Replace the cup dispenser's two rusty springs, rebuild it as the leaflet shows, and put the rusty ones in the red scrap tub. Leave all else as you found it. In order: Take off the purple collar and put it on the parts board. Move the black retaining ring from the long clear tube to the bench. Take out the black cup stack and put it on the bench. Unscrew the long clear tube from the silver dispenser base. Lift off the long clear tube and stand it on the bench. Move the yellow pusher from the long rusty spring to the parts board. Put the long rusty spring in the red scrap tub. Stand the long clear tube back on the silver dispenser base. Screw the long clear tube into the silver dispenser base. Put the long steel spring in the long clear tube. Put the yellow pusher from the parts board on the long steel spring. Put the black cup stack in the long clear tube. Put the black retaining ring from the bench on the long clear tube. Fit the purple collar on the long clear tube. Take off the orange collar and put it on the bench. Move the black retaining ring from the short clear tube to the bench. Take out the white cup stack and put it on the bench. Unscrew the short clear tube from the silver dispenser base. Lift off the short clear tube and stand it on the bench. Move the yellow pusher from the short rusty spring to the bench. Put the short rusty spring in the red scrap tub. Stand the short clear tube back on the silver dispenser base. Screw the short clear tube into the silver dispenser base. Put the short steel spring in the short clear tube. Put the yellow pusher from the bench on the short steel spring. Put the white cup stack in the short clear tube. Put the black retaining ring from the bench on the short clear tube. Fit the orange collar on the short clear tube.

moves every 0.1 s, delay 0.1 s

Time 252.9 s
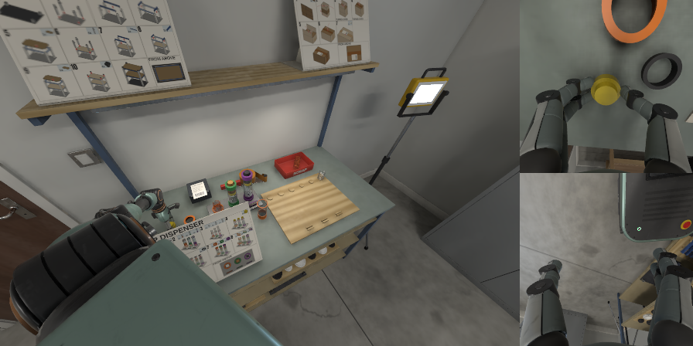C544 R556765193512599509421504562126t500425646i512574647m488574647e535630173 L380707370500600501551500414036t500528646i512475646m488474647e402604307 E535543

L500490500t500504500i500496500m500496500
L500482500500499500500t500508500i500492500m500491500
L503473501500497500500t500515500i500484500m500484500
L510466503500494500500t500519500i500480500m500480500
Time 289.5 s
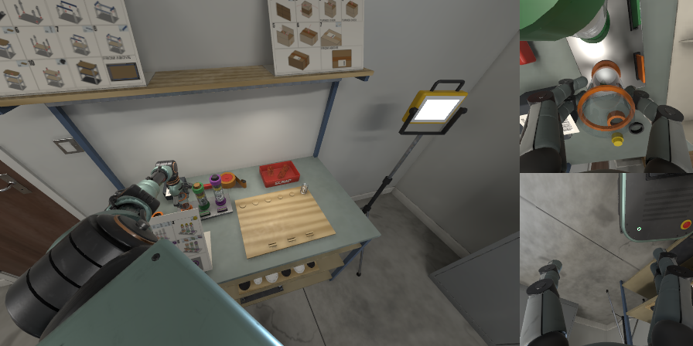C544 R556765193512599509421504562126t500425646i512574647m488574647e535630173 L395687393500600500509500400052t500535645i512466646m488466647e411599321 E535543

L501498499500440500500
L501498499500440500500
L501499499500441500500
L500498500500441500500
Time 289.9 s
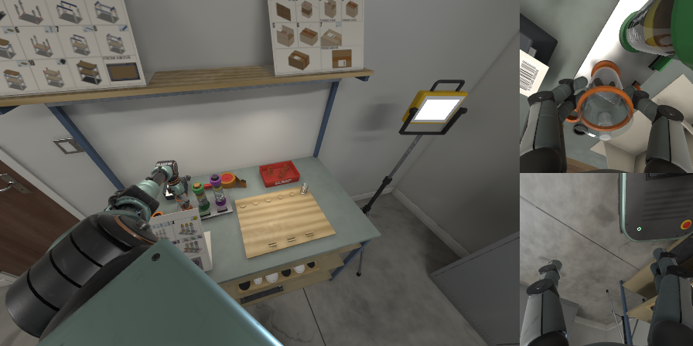C544 R556765193512599509421504562126t500425646i512574647m488574647e535630173 L395687393500600500583500444052t500535645i512466646m488466647e410599320 E535543

L501498500500441500500
L501498499500442500500
L500499499500440500500
L499498499500440500500
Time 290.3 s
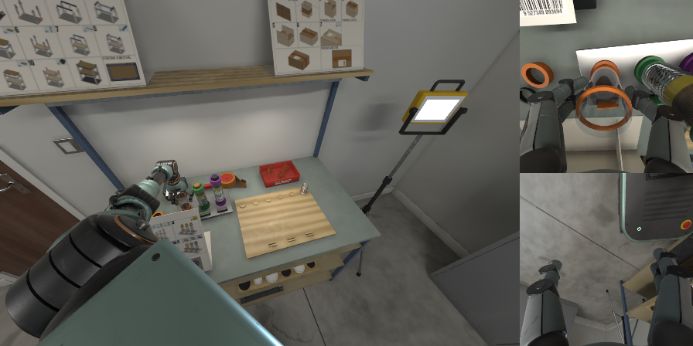C544 R556765193512599509421504562126t500425646i512574647m488574647e535630173 L395687393500600500596500527052t500535645i512466646m488466647e411599321 E535543

L500498499500441500500
L500498499500441501500
L500499499500447501500
L500499499500460500500
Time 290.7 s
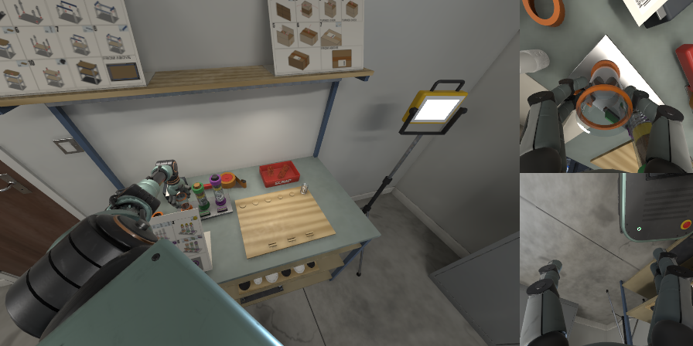C544 R556765193512599509421504562126t500425646i512574647m488574647e535630173 L395686393500600500542500591052t500535645i512466646m488466647e411599321 E535543

L500499499500472500500
L500498499500483500500
L500498498500491500500
hold
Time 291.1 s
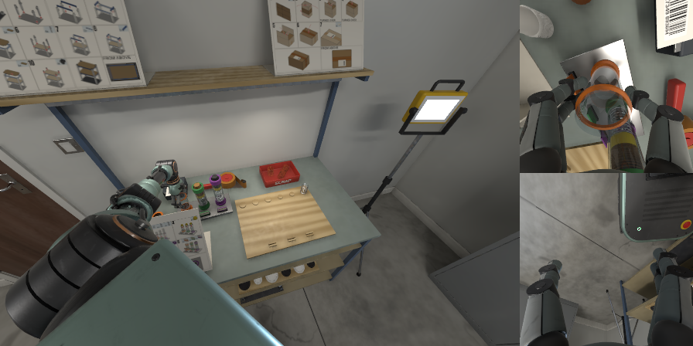C544 R556765193512599509421504562126t500425646i512574647m488574647e535630173 L395686393500600500506500600052t500535645i512466646m488466647e411599321 E535543

hold
L501499499
hold
L501499499501501500500t500492500i500508500m500509500
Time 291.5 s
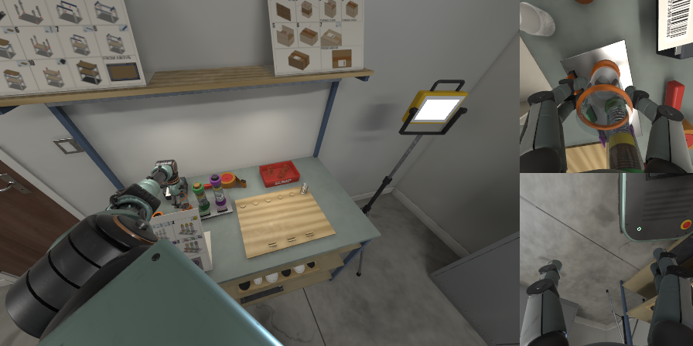C544 R556765193512599509421504562126t500425646i512574647m488574647e535630173 L395686393500600500505500600052t500535645i512466646m488466647e411599321 E535543

L500498499501503500500t500497500i500502500m500502500
L500498499500504500500t500490498i500507499m500507499
L500498499500505500500t500484495i500512497m500513496
L500498499500506500500t500478493i500518496m500518495
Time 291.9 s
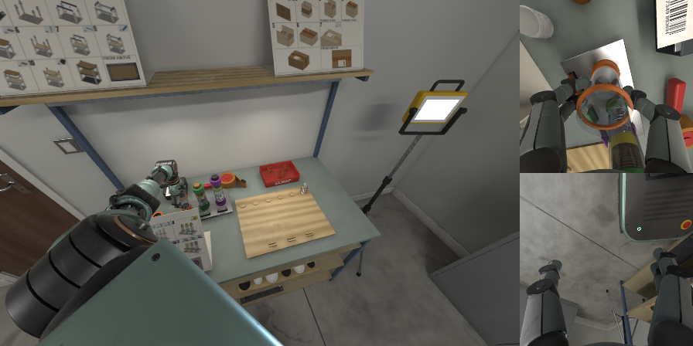C544 R556765193512599509421504562126t500425646i512574647m488574647e535630173 L395686393500600500509500600044t500531645i512469646m488469647e411599321 E535543

L500498499500508500500i500517496
L500498499500513500500t500477492i500519495m500520495
L501498499500521500500
L501498499501533500500
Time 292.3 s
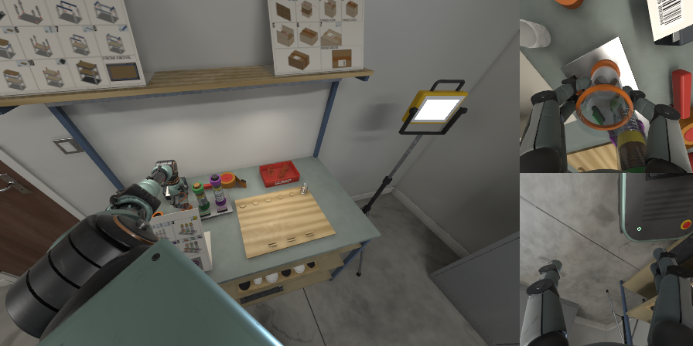C544 R556765193512599509421504562126t500425646i512574647m488574647e535630173 L395687393500600500525500597042t500529645i512470646m488470646e411599321 E535543

L501498499501547500500
L501498499500556500500
L501498499500559500500
L501498499500560500500
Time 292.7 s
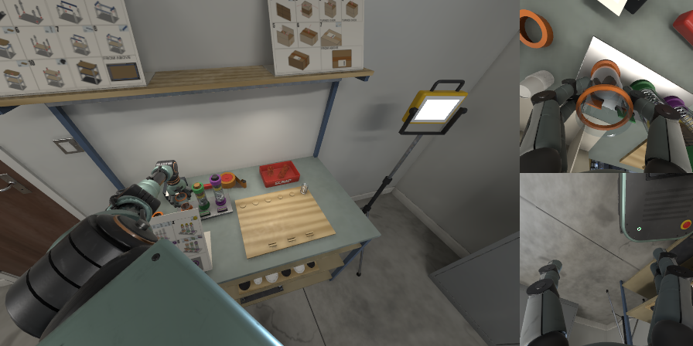C544 R556765193512599509421504562126t500425646i512574647m488574647e535630173 L395687393500600499582500558042t500529645i512470646m488470646e411599321 E535543

L500498499501559500500
L500498499501560500500
L500498499500560500500
L500498500500560500500
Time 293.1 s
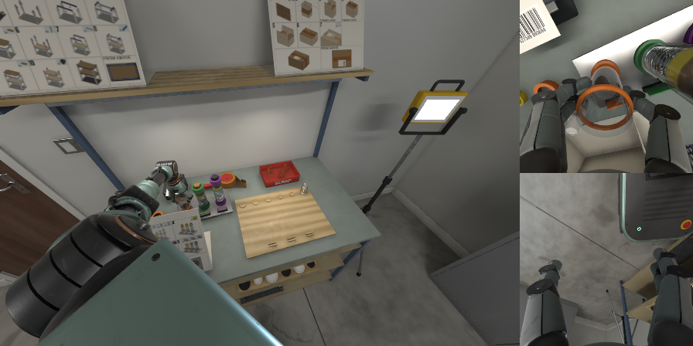C544 R556765193512599509421504562126t500425646i512574647m488574647e535630173 L395687393500600500597500475042t500530645i512470646m488470646e410599320 E535543

L501498500500561500500
L501498500500560500500
L501498500500559500500
L501498500500560499500
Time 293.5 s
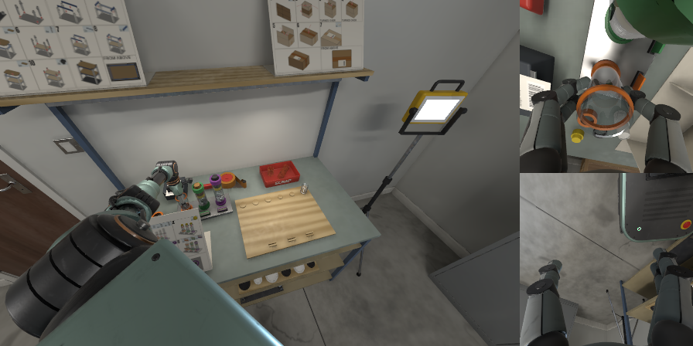C544 R556765193512599509421504562126t500425646i512574647m488574647e535630173 L395687393500600500543500410042t500530645i512471646m488471646e411599320 E535543

L501498500500559499500
L501498500500558500500
L501498499501558500500
L501498499500557500500
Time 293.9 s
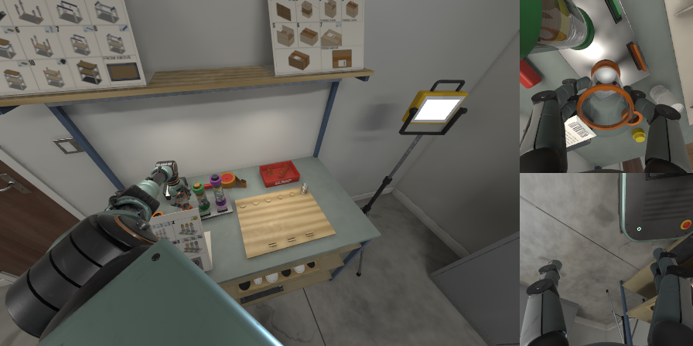C544 R556765193512599509421504562126t500425646i512574647m488574647e535630173 L395687393500600500459500409042t500530645i512471646m488471646e411599320 E535543

L501498500500557500500
L501498500500558500500
L501498500500556500500
L501498500500556500500
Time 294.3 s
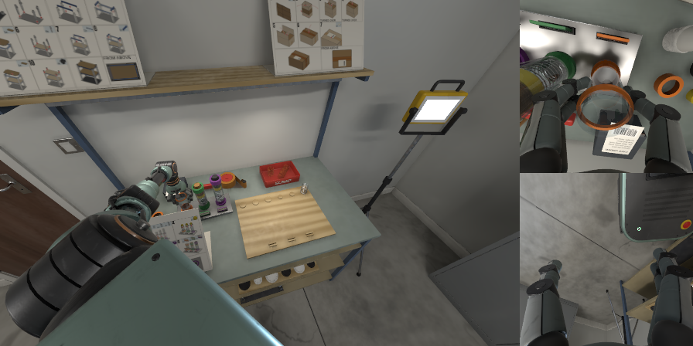C544 R556765193512599509421504562126t500425646i512574647m488574647e536630173 L395687393500600500405500469042t500530645i512471646m488471646e411599320 E535543

L501498499500558500500
L501498499500557500500
L501498499500556500500
L501498499500554500500
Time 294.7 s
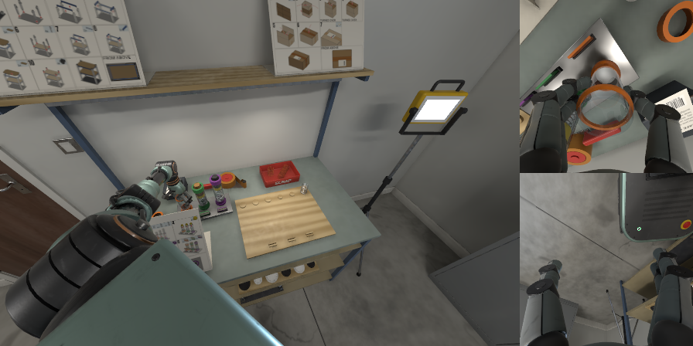C544 R556765193512599509421504562126t500425646i512574647m488574647e536630173 L395687393500600500413500550042t500530645i512471646m488471646e411599321 E535543

L501498499500545500500
L501498499501534500500
L501498499501522500500
L501498499500513500500
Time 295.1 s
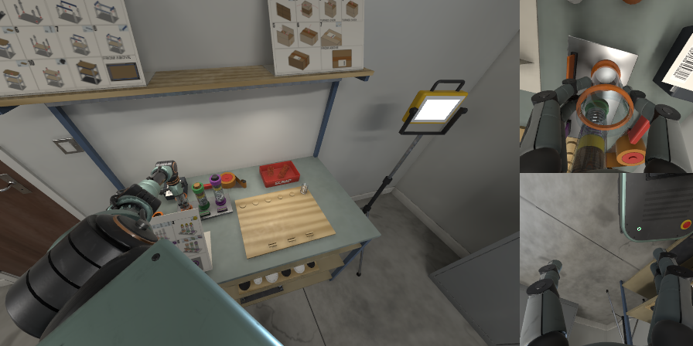C544 R556765193512599509421504562126t500425646i512574647m488574647e535630173 L395687393500600500457500590042t500530645i512470646m488471646e411599321 E535543

L500498499500506500500
hold
hold
L500498499500498501500t500482495i500514496m500514496
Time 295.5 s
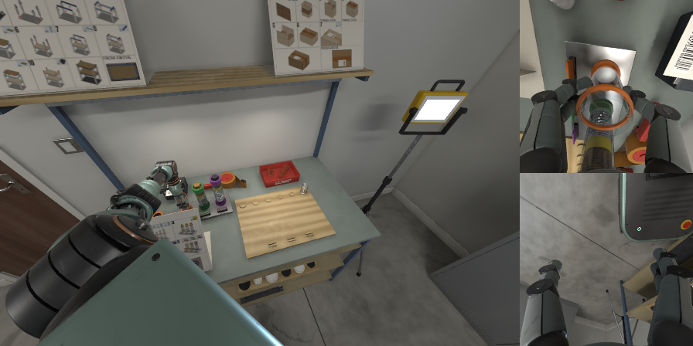C544 R556765193512599509421504562126t500425646i512574647m488574647e535630173 L395687393501600500464500593042t500530645i512470646m488471646e411599321 E535543

L501498499500496501500t500494499i500505499m500505499
L501498499500495500500t500501500i500499500m500499500
L500498499500495500500t500502500i500498500m500498500
L500498499500493500500t500503500i500497500m500497500
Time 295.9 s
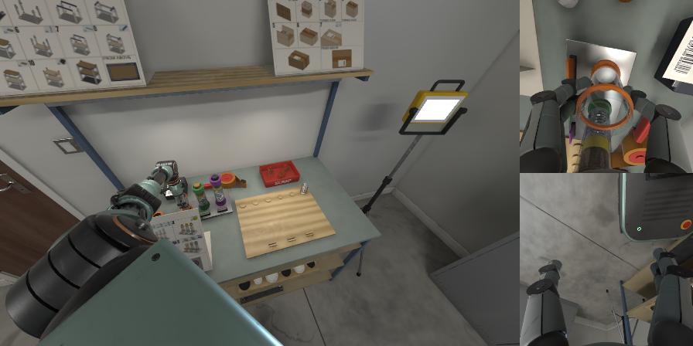C544 R556765193512599509421504562126t500425646i512574647m488574647e535630173 L395687393500600500459500591045t500531645i512469646m488469647e412599321 E535543

L501498499500490500500
L501498499500483500500i500498500
L500499498500474500500t500501500m500499500
L500499498501462500500t500502500m500499500
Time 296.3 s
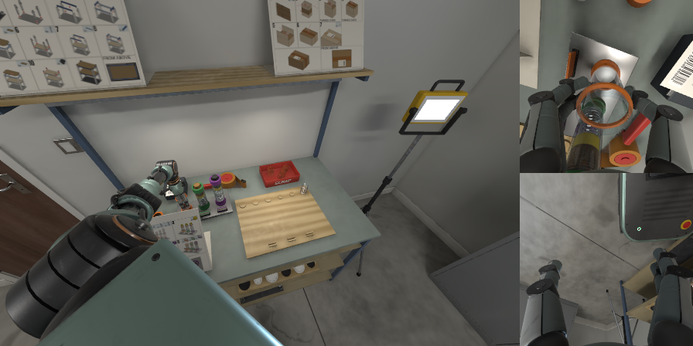C544 R556765193512599509421504562126t500425646i512574647m488574647e535630173 L395687393500600500442500581050t500534645i512466646m488467647e412599321 E535543

L500498498501451500500
L500498498500445500500
L500498498500444500500
L501498498500444500500
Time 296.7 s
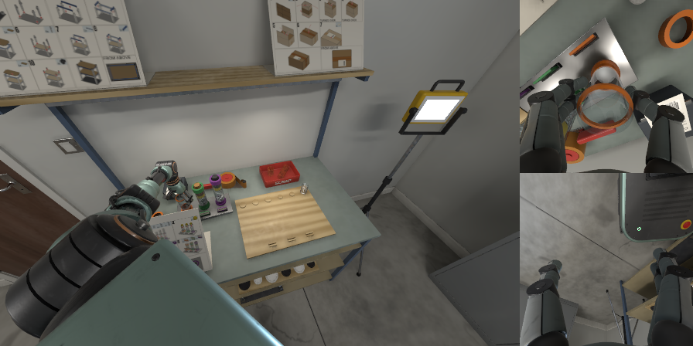C544 R556765193512599509421504562126t500425646i512574647m488574647e535630173 L395687393500600500403500523052t500535645i512466646m488466647e411599321 E535543

L501498498500444500500
L501498499500444500500
L501499499500445500500
L501499498500444500500
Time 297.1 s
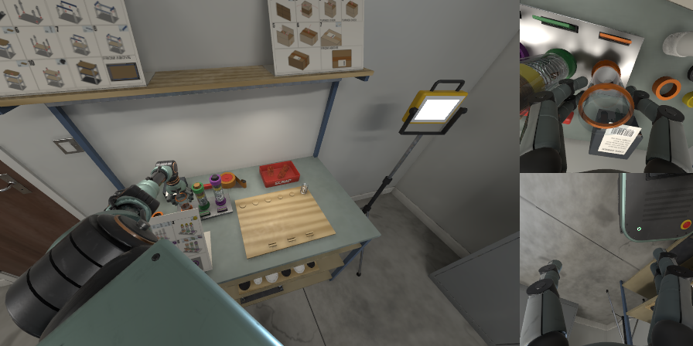C544 R556765193512599509421504562126t500425646i512574647m488574647e535630173 L395687393500600500416500446052t500535645i512466646m488466647e410599320 E535543

L501498498500444500500
L501498499501445500500
L501498499501445500500
L501498499500445500500
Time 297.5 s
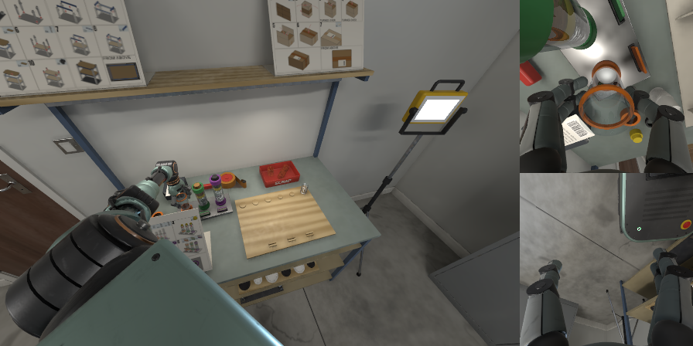C544 R556765193512599509421504562126t500425646i512574647m488574647e535630173 L395687393500600500482500402052t500535645i512466646m488466647e410599320 E535543

L501498499500444500500
L501499499500445500500
L501499499500445500500
L501498500500445500500
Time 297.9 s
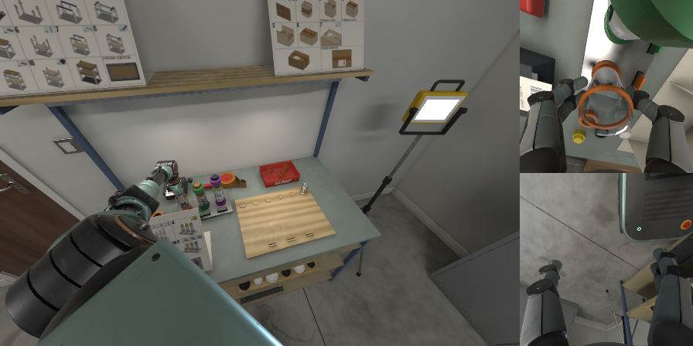C544 R556765193512599509421504562126t500425646i512574647m488574647e535630173 L395687393500600500559500419052t500535645i512466646m488466647e410599320 E535543

L501498500501445500500
L500498499501444500500
L500498499500444500500
L500498500500444500500
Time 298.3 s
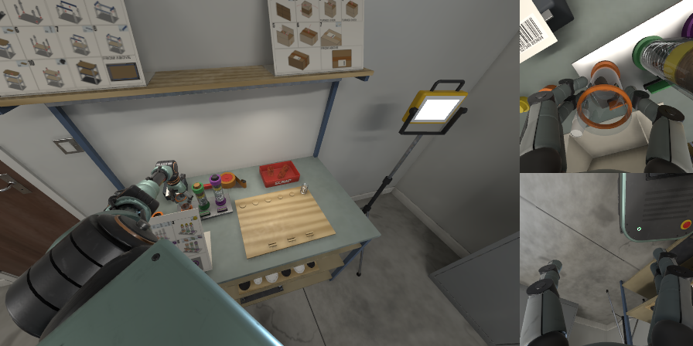C544 R556765193512599509421504562126t500425646i512574647m488574647e535630173 L395686393500600500599500488052t500535645i512466646m488466647e410599320 E535543

L500499499500447500500
L500499499500457500500
L500498499500467500500
L500498499500478500500
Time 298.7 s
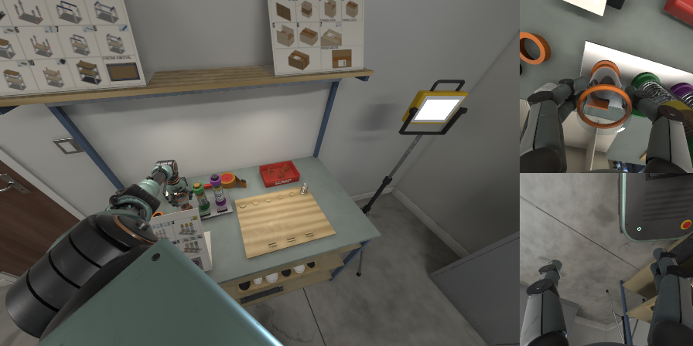C544 R556765193512599509421504562126t500425646i512574647m488574647e535630173 L395686393500600500584500554052t500535645i512466646m488466647e411599321 E535543

L500499498500487500500
L501499499500494500500
hold
hold
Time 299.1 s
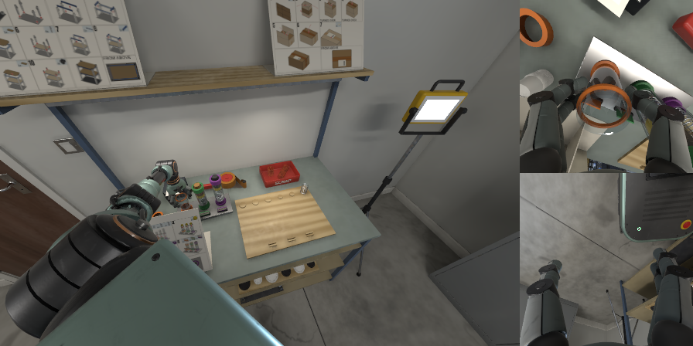C544 R556765193512599509421504562126t500425646i512574647m488574647e535630173 L395686394500600500573500568052t500535645i512466646m488466647e411599321 E535543

hold
L500498498500502500500t500492500i500508500m500508500
L500498498500504500500t500498500i500501500m500502500
L500498499501505500500t500492499i500506499m500507499
L501499500501505500500t500485496i500511497m500512497
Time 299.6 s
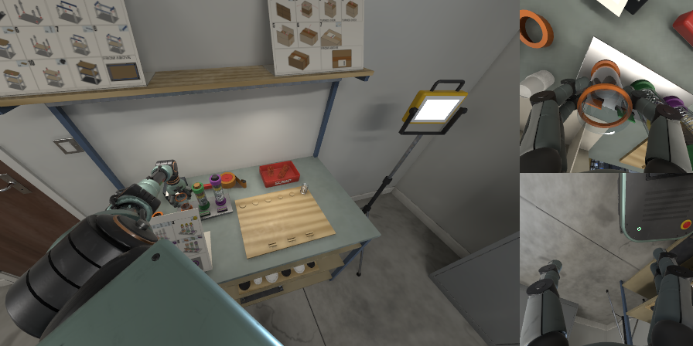C544 R556765193512599509421504562126t500425646i512574647m488574647e535630173 L395686393500600499575500566046t500532645i512468647m488468647e411599321 E535543

L501499499500507500500t500478493i500517496m500517495
L501498499500510500500
L501498499500517500500t500477493i500519496m500520495
L501498499500525500500
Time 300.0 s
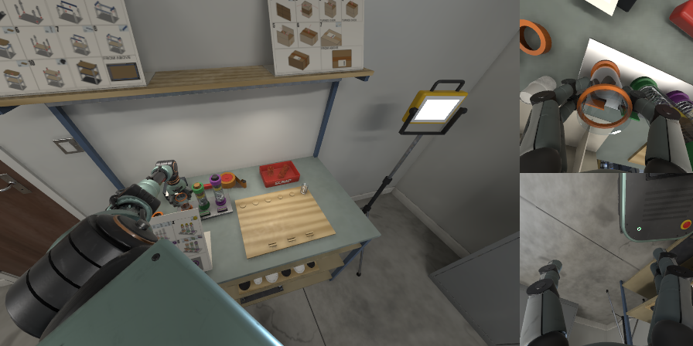C544 R556765193512599509421504562126t500425646i512574647m488574647e535630173 L395687393500600500581500558043t500530645i512470646m488469646e411599321 E535543

L501498499500536500500
L501498499501544500500i500519495
L501498498501549500500
L500498499500549500500
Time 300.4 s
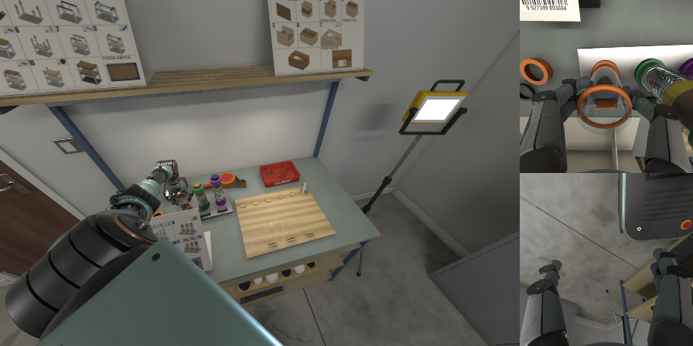C544 R556765193512599509421504562126t500425646i512574647m488574647e535630173 L395687393500600500599500512043t500529645i512470646m488469646e411599321 E535543

L500499499500548500500
L501498499500547500500
L500498499500543500500
L500499499500536500500
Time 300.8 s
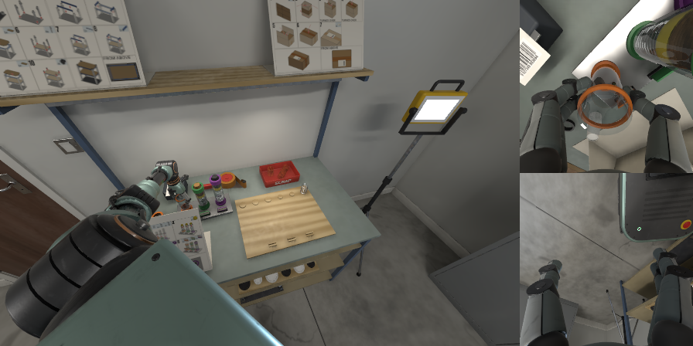C544 R556765193512599509421504562126t500425646i512574647m488574647e535630173 L395687393500600500584500445043t500530645i512470646m488470646e411599321 E535543

L500498499501527500500
L500498499501520500500
L500498500500515500500
L501498500500512500500
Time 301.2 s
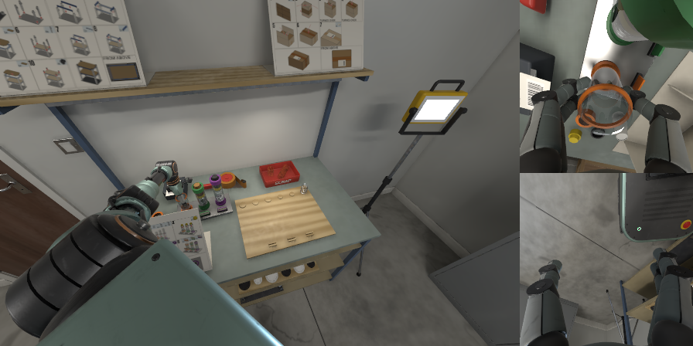C544 R556765193512599509421504562126t500425646i512574647m488574647e535630173 L395687393500600500553500415043t500530645i512471646m488470646e410599320 E535543

L501498500500511501500
L501498500500511501500
L501498500501511500500
L501498500501511500500
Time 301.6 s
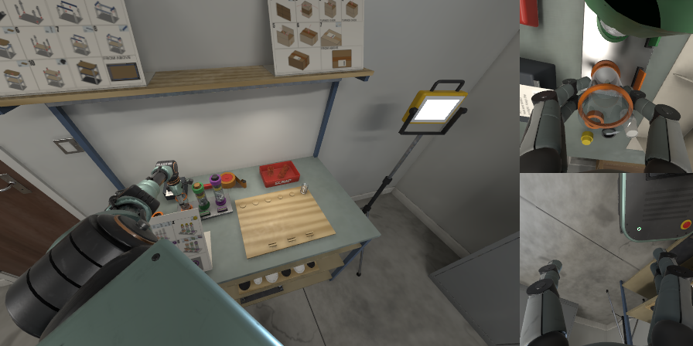C544 R556765193512599509421504562126t500425646i512574647m488574647e535630173 L395687393500600499539500408042t500530645i512471646m488470646e411599321 E535543

L501498500500509500500
L501498500500506500500
L501498500500505500500
L501498500501504500500
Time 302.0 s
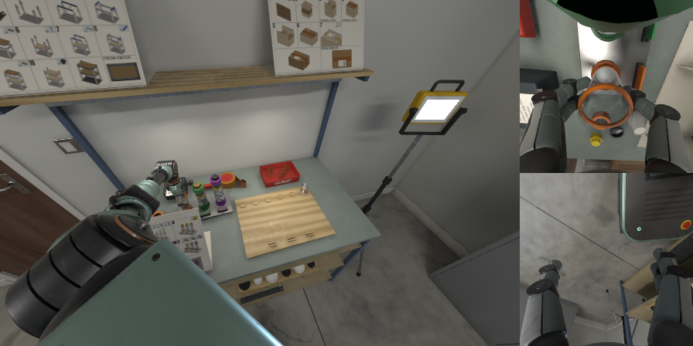C544 R556765193512599509421504562126t500425646i512574647m488574647e535630173 L395687393500600499528499404042t500530645i512471646m488471646e411599321 E535543

L501498500501504500500
L501498500500504500500
L501498500500505500500
L501498500501505500500
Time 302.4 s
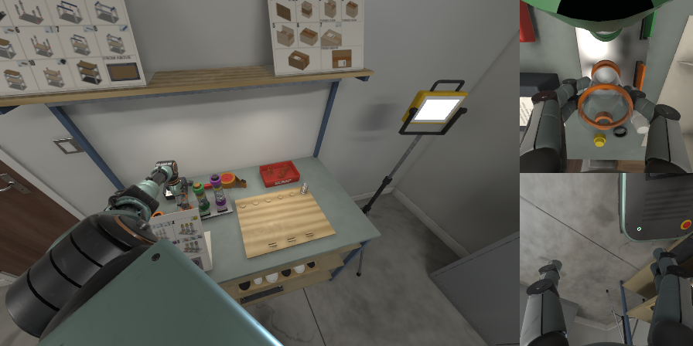C544 R556765193512599509421504562126t500425646i512574647m488574647e535630173 L395687393500600500523500403042t500530645i512471646m488471646e411599321 E535543

L501498500501504500500
L501498500500504500500
L501498500500505500500
L501498500501505500500
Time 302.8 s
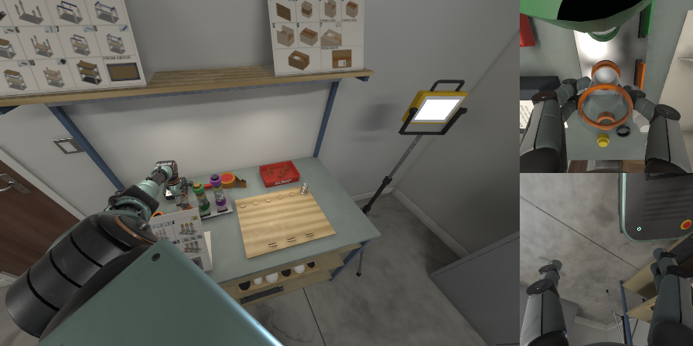C544 R556765193512599509421504562126t500425646i512574647m488574647e535630173 L395687393500600500518500402042t500530645i512471646m488471646e411599321 E535543

L501498500501505500500
L501499499500499500500
hold
hold
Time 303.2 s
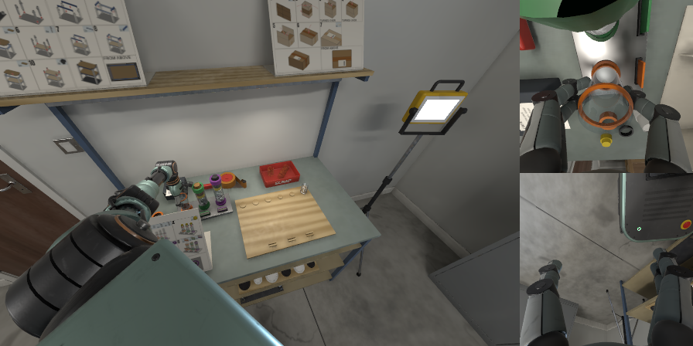C544 R556765193512599509421504562126t500425646i512574647m488574647e536630173 L395687393500600500516500401042t500530645i512471646m488471646e411599320 E535543

hold
hold
L501499499500504500500t500486496i500510498m500510498
L501499499500508500500t500499500i500501500m500501500
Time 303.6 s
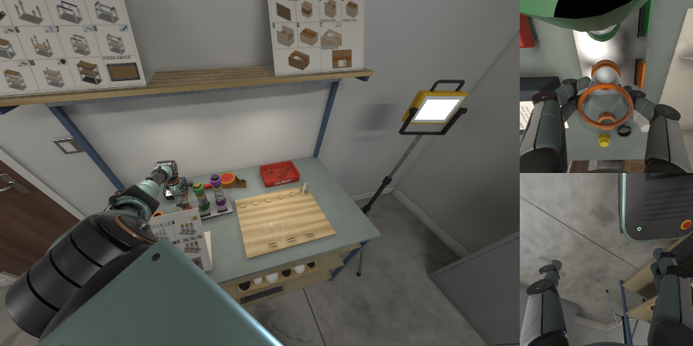C544 R556765193512599509421504562126t500425646i512574647m488574647e535630173 L395687393500600500517500401042t500530645i512471646m488471646e411599320 E535543

L501499499500509500500t500501500i500499500m500499500
L500499499500509500500t500502500i500498500m500497500
L500499498500509500500t500503500i500496500m500496500
L500498498500509500500i500497500m500497500
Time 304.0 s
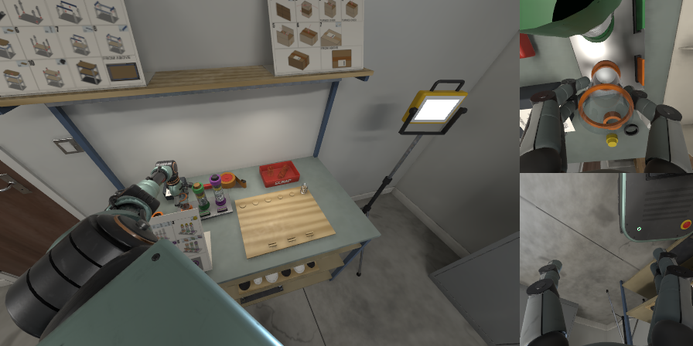C544 R556765193512599509421504562126t500425646i512574647m488574647e535630173 L395687393500600500505499400047t500533645i512469646m488468647e411599321 E535543

L500498499
Lt500501500
Lt500501500i500499500m500499500
hold
Lt500504500i500496500m500496500
L500499498501499500500t500512500i500487500m500488500
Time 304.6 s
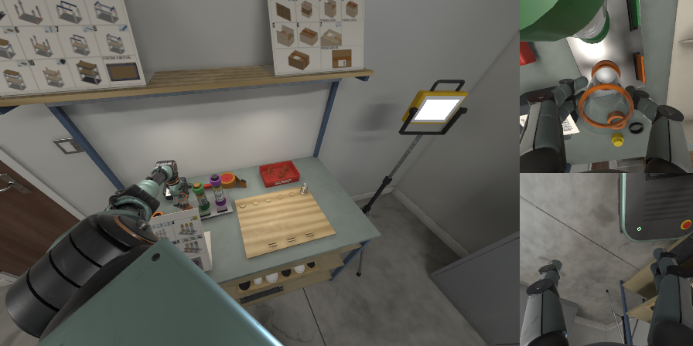C544 R556765193512599509421504562126t500425646i512574647m488574647e535630173 L395687393500600499498499400052t500535645i512466646m488466647e411599321 E535543

L500499498501498500500t500515500i500484500m500485500
L500498499500497501500i500488500
L500496499500497501500
L501490499
